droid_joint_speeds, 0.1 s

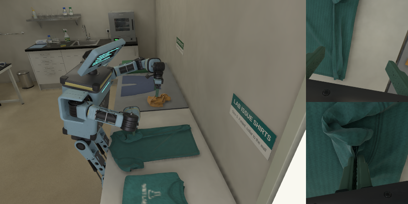R joints 94 13 -114 114 70 -71 81, 295 -15 52, 1 0 -100, -44 90 -1, 4. L joints 113 32 -84 91 -74 102 -108, 467 147 346, -13 -4 -99, -19 98 -2, 110. Torso joints 494. Base. Camera 601 -1210 1042, -10 86 -50, 99 10 -3

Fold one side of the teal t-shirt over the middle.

[0.05, 0.32, 0.08, 0.14, 0.11, 0.18, -0.25, 1.00, 0.00, 0.01, 0.00, 0.01, 0.00, 0.00, 0.00, 0.00, 0.000, 0.000, 0.000, 0.00]
